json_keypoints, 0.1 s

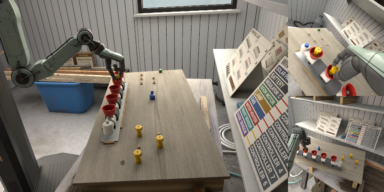R 496 23 850, 3 0 -100, 100 6 3, 5, tips 8 38 149, 31 70 150, 8 54 84, -13 50 75. Base. Camera 396 -1098 1264, 19 88 -44, 97 -24 -7
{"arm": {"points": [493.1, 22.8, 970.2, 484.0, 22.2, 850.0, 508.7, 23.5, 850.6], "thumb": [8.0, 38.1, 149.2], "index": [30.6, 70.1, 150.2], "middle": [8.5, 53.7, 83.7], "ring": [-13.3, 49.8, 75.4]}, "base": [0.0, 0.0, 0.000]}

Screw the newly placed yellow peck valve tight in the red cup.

{"arm": {"points": [493.2, 23.3, 970.3, 486.3, 22.6, 850.0, 506.3, 23.7, 850.6], "thumb": [19.1, 45.6, 147.2], "index": [24.1, 65.6, 147.6], "middle": [8.5, 53.6, 83.3], "ring": [-13.3, 50.3, 75.0]}, "base": [0.1, 0.0, 0.000]}
